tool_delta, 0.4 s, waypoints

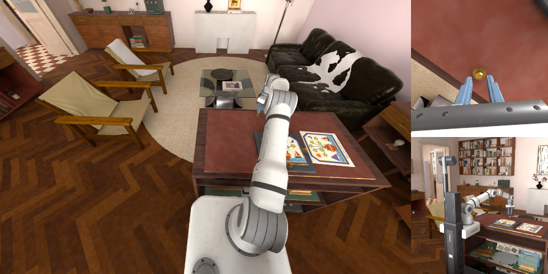R 388 645 754, 0 100 0, -73 0 -68, 27. Base. Head 3 52. Camera 1530, 0 78 62, 100 0 0

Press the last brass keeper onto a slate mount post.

R496499500500500500500 B500500500
